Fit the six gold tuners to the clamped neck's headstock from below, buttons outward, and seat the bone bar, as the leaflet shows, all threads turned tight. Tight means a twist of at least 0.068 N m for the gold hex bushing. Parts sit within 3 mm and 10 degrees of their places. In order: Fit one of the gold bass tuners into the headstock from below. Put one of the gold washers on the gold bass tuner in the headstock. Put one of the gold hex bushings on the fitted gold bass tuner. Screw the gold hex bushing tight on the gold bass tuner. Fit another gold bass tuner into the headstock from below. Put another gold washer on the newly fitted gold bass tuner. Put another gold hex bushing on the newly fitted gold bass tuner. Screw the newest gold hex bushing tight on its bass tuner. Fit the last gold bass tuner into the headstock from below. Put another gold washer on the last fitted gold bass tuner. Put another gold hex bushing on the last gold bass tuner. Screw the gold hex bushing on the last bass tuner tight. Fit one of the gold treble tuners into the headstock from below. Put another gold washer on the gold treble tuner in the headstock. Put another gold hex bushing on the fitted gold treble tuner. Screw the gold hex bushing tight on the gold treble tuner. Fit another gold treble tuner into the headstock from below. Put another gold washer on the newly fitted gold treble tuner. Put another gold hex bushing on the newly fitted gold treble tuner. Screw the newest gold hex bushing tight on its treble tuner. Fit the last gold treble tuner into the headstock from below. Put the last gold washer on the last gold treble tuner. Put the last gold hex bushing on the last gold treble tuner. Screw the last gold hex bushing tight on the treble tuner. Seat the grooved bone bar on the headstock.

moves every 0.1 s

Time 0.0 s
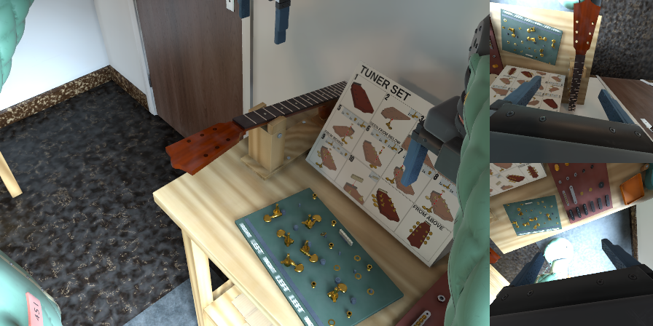C546 R558609334500600500555500416110e510585221 L506616454500600500445500583110e387583490

R498500500 L498500500
B500498502
B499492508
B498483516
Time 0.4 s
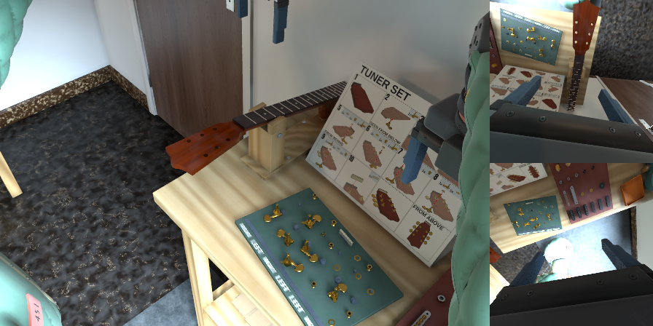C546 R559609336500600500556500417110e512585221 L505616455500600500444500583110e386583489

B497474523
B497466530
L500501498 B497459537
B496452544
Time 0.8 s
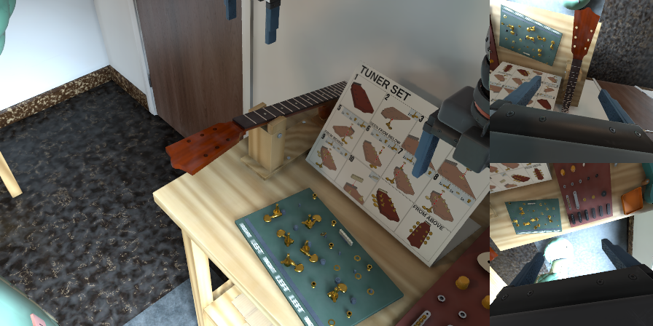C546 R565609339500600500564500423110e527585222 L500616453500600500436500577110e379583478

B496447549
B496443552
B496441554
B495440555
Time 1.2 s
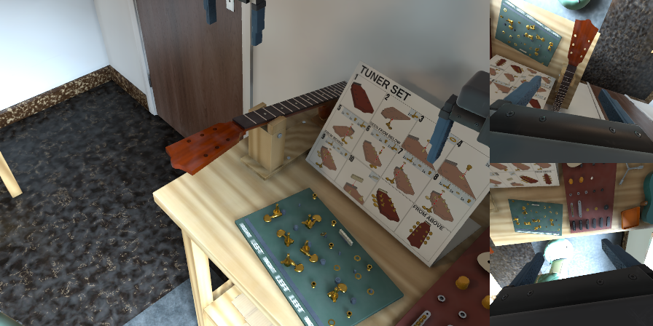C546 R573609348500600500575500433110e552585226 L492616451500600500425500567110e369583458

B495441554
B496442553
B496446548
B496449546
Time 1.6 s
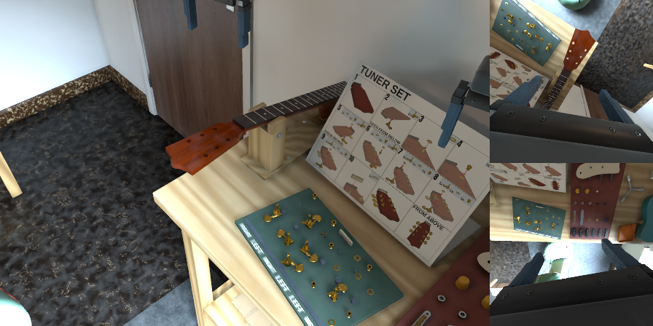C546 R580609357500600500583500445110e577585234 L485616447500600500416500555110e361583435

B496456541
B497462535
B497471527
B498480519
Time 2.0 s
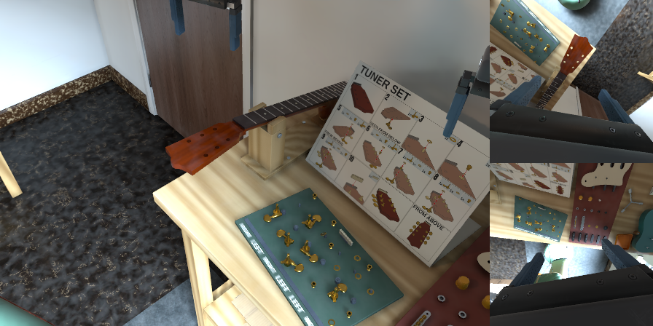C546 R583609363500600500588500453110e593585241 L480616444500600500412500547110e358583420

B499488511
hold
hold
hold
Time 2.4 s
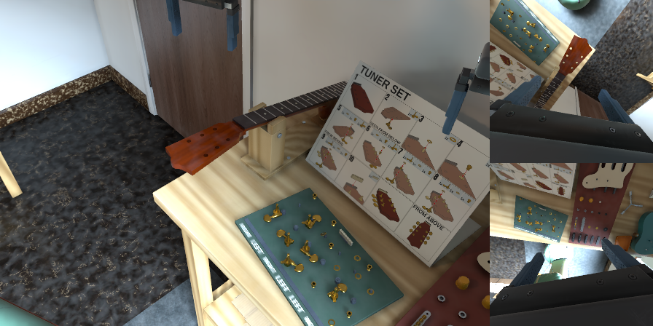C546 R583609365500600500589500454110e596585243 L479616444500600500411500546110e357583417

hold
hold
R492511501500506500460e507509510 L497504501499498498460
R484524504500513500460e515520515 L493508504498496496460
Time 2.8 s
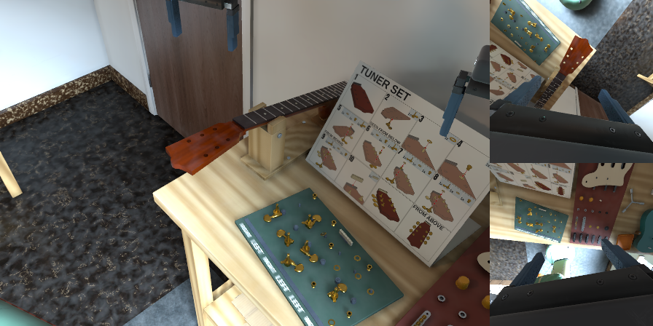C546 R581612365500600500586500449098e598587243 L479616444502600499410502544110e357583417

R476540508500521500460e519526518 L488515509496493493460
R469550510500527500460e516524519 L486520511495490490460
R465556511500530500460e509513518 L483524513493487488460
R464558511500532500460e504506519 L482526513492486487460
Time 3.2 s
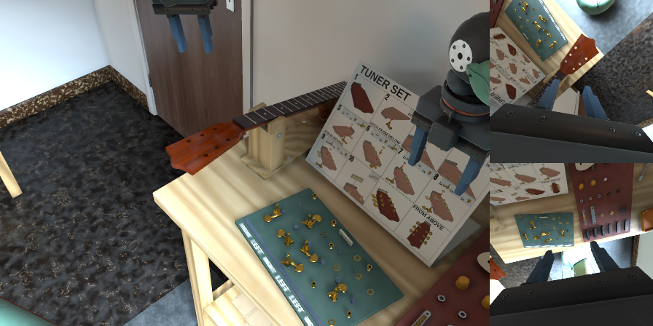C546 R571630369500600500565500424070e604596249 L474624448514599493406515532046e346591420

R464558511500532500460e506509523 L483527513491486486460
R465560510500532500460 L484528512490486487473
R465561511501532500479 L486528512489485487500
R464561511501533500500e496494531 L487528510488486487500
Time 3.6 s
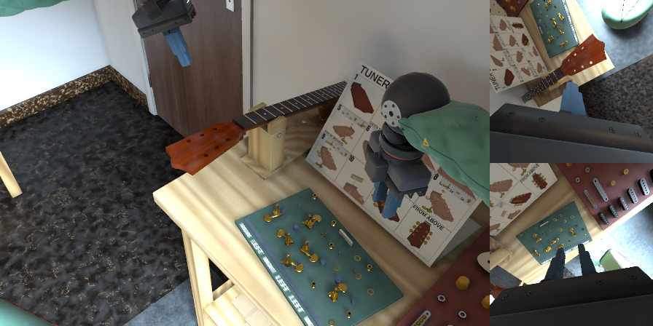C546 R555658374501600500519500402026e605598257 L468636454536592484408538506000e331604422

R464560511500533500500e493491535 L487528509488487488500
R465561511500533500500e491491540 L487528508487487488500
R466561511501532501500e490493543 L488528508486487488500
R466561511501533500500e488493547 L490527507485488488500
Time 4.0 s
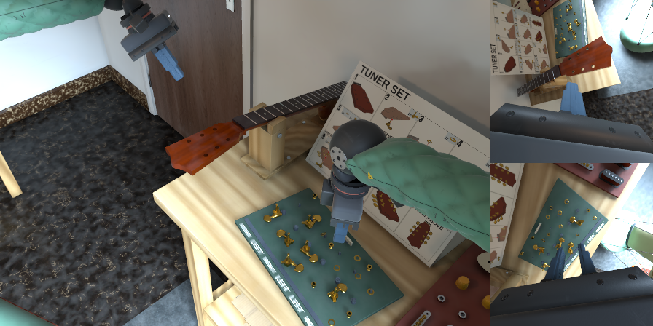C546 R541682379500600499472500404026e602594272 L463648458555580476416551481000e319618422

R467560510501532500500e486495550 L491527505485489489500
R470558509500530500500 L492528504484489490500
R478546507501524500500e498514541 L493527503484489490500e483528499
R485533504501518500500e508528529 L494528502484490490500e484528499
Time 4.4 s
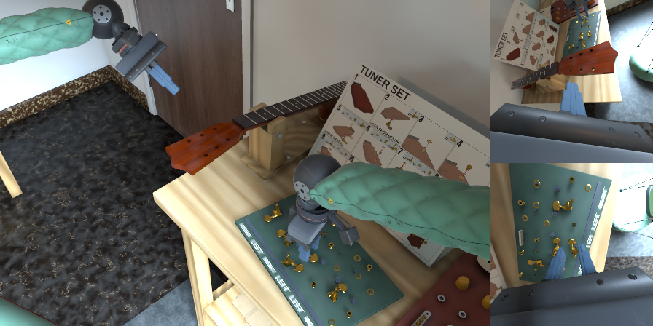C546 R530704383501600499438500422026e597594290 L460659460570564469429555456000e309630421

R493519501501510501500e510525515 L495528500483491490500e486529499
L496527499483492490500e488529499
L496527499482492490500
L497528499482493490500
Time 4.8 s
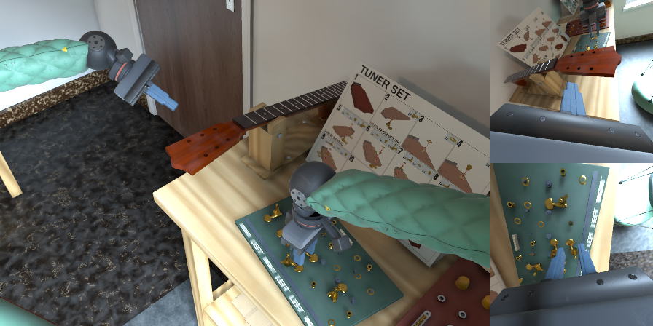C546 R528707383500600500433500425026e600600293 L458670461582545464443550434000e303642420

L498528498481494491500
L500527497481495491500
L500528495481495491500
L501528494481496491500e500524502
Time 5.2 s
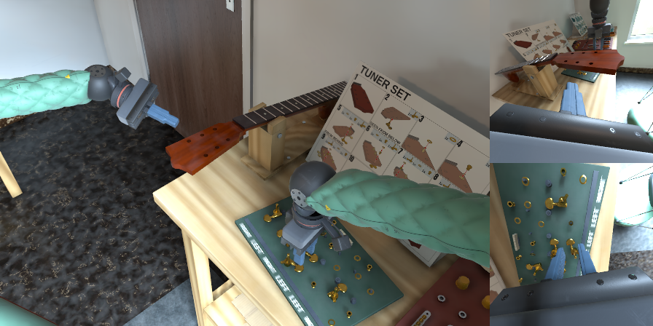C546 R529707384500600500433500425026e600600293 L457682460589524461454536419000e299654419

L502527494481497491500
L503526494480498491500
L503527492480499491500
L503528491480500491500
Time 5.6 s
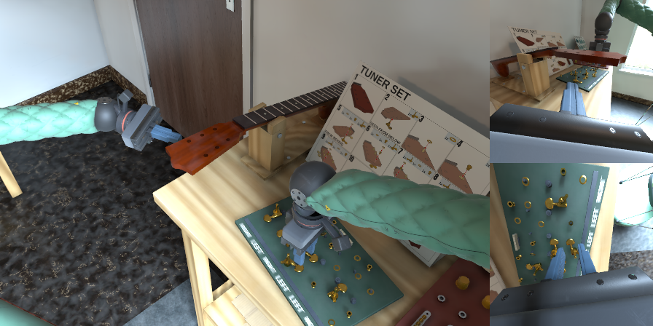C546 R529707384500600500433500425026e600601293 L458693457591501459460517410000e300665420

L504526491482500492500
L505522491484501493500
L504517492488501495500
L503511494492501496500e509511505
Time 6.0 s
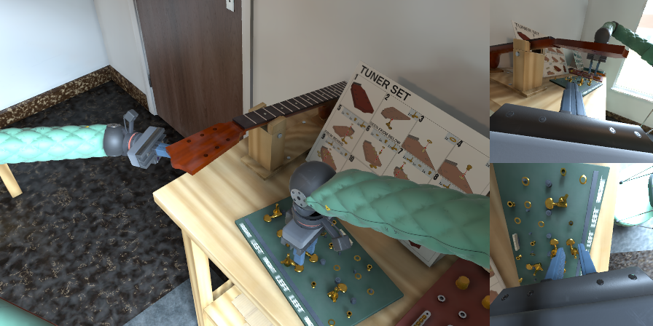C546 R529707384500600500434500425026e600601293 L460702455590485460460501408000e302675421

L501505497e505503503
hold
R500501498 L500501499500500500500
hold
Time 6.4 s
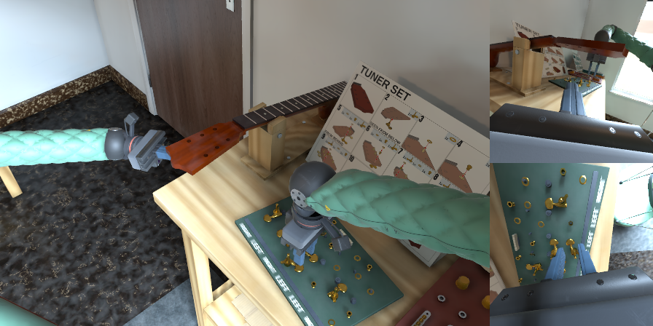C546 R528707383500600500434500425026e600600293 L460702454590483460460500409000e303676421

hold
hold
L501500498
R501501498 L501500497
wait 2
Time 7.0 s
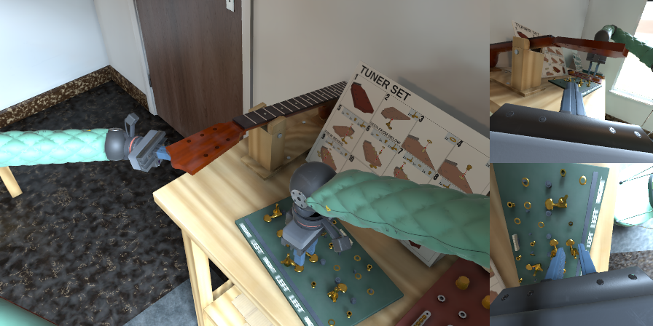C546 R529707383500600500434500425026e600600293 L460702454590483460460500409000e303676422

hold
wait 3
R500504501500499500500e502508507
R499509503e505516510
R499514503500499500500e509525511
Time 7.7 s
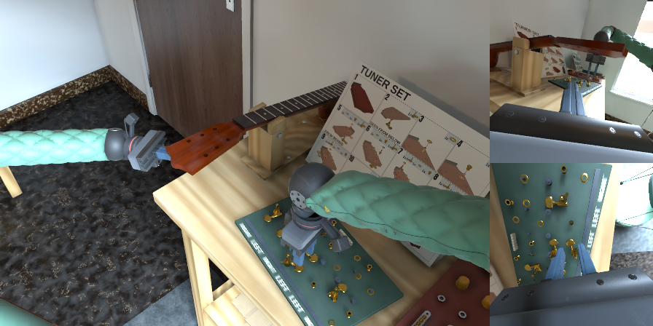C546 R528709384500600499434500425026e601603295 L460702454590483460460500409000e303676421

R499516503e511530510
R500516501e511531508
R500517499e508524507
R500516499
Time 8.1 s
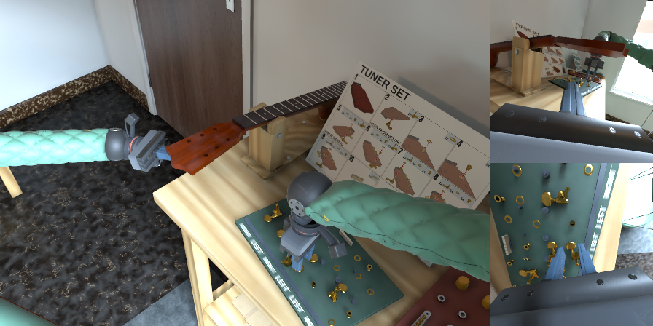C546 R528716385500600499435500424026e605614297 L460702454590483460460500409000e303676421

R500516499
R500516499
R501516498
R501513499
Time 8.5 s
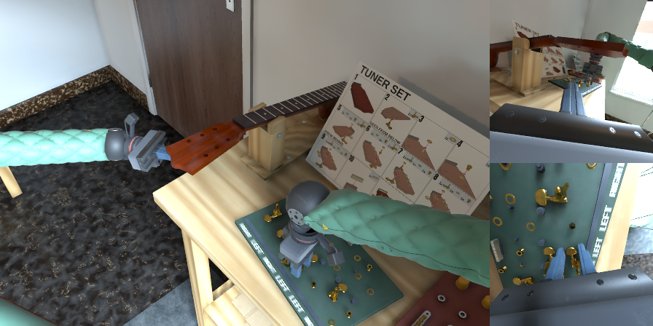C546 R528722385500600499434500424026e606617299 L460702454590483460460500409000e302676421

R501509499
R500506499
hold
R500502499
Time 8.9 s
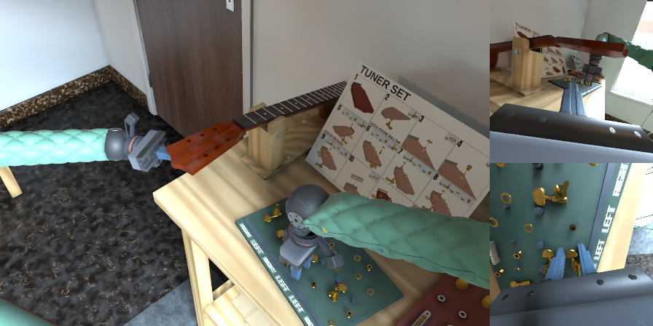C546 R528724385500600500435500424026e606618300 L460702454590483460460500409000e303676421

hold
R500502499500499500500
hold
hold
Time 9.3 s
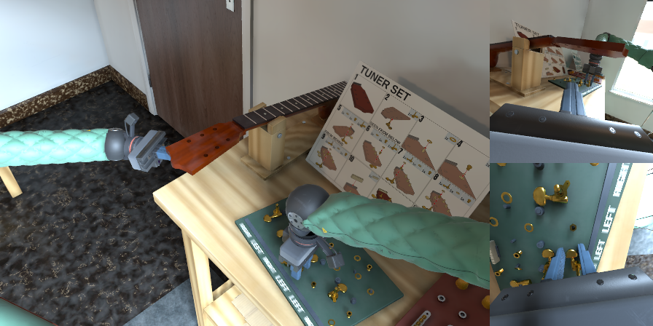C546 R528724385500600500435500424026e606618300 L460702454590483460460500409000e303676421

R500500498500500500474
R500499498
R500499499
hold
hold
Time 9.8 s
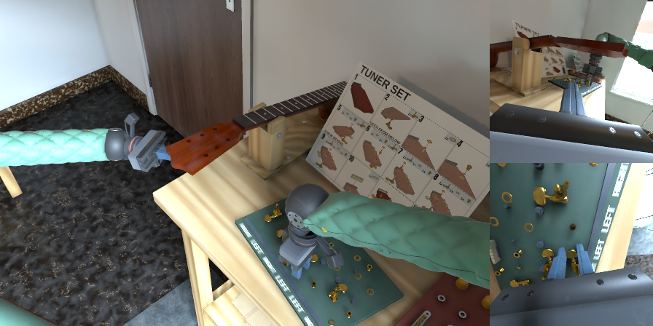C546 R528723385500600500435500424021e606618300 L460702454590483460460500409000e302676421

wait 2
R500497499 L502499498
R500492500 L505499496
R497482507e495490504 L510498494
R492474517e489486513 L514498493
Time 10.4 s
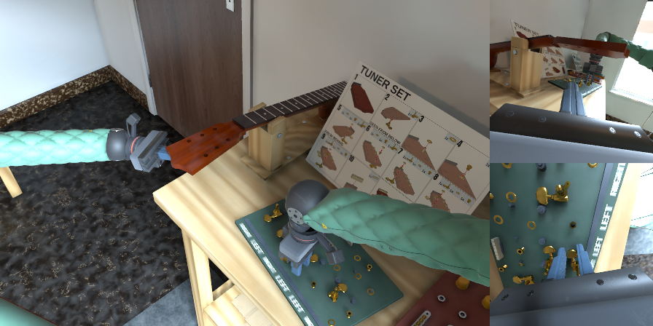C546 R528720386500600500435500424021e605616300 L462702453590483460460500409000e303676422

R484469532500499500500e482484527 L517498492
R477469544500498500500e476486539 L519498491
R473469552e472487545 L520497491
R472472553501498500500e470490545 L521497491
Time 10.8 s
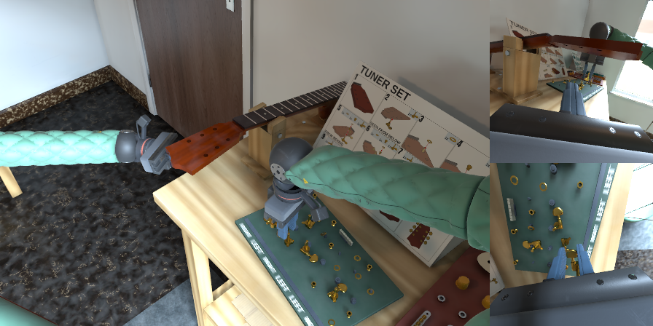C546 R519707403501600499436500423021e596609313 L470701450590483460459500409000e308676425

R471474552e468493545 L521497490
R469476551501498500500e466495546 L521496490
R467479550e464498546 L520496490
R466483548e463500545 L520496490
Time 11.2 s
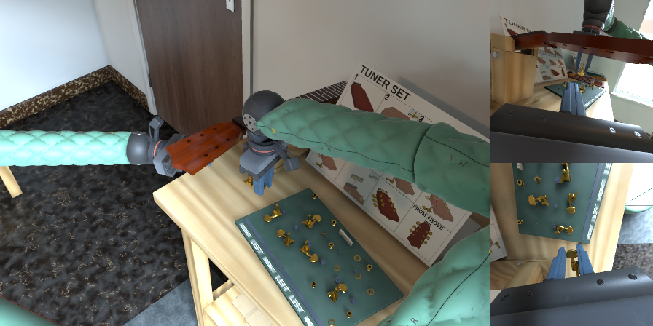C546 R506696425501600499438500421021e582606331 L478699447590483460459500409000e313677428

R471489537501499500500e470503536 L520497490
R479494523e479503525 L521497490
R488497511e488504515 L519498490
R494498505e493503509 L516498492
